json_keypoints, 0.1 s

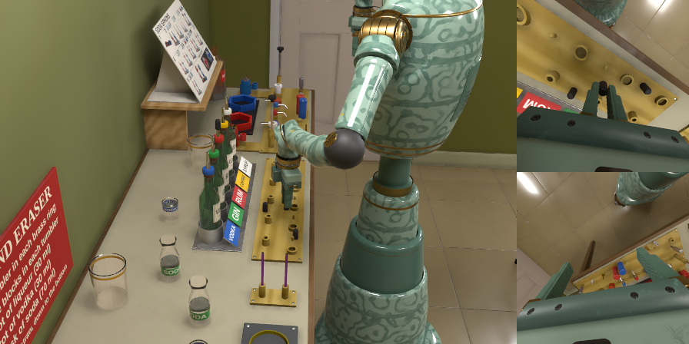R 255 -417 293, -1 0 -100, -1 100 0, 110. L 235 316 62, 0 1 -100, -62 78 0, 15. Base. Camera -300 1708 1011, 36 -79 -50, -91 -41 1
{"right": {"points": [256.4, -418.0, 413.1, 255.6, -482.5, 292.8, 254.9, -352.5, 293.4]}, "left": {"points": [234.5, 315.7, 182.4, 224.2, 330.0, 62.4, 245.8, 302.8, 62.4]}, "base": [0.0, 0.0, 0.000]}

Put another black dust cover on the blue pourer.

{"right": {"points": [256.7, -418.0, 413.0, 256.0, -482.4, 292.7, 255.3, -352.4, 293.3]}, "left": {"points": [248.0, 332.0, 230.7, 239.6, 343.6, 110.7, 256.3, 320.1, 110.7]}, "base": [-0.1, -0.2, 0.000]}
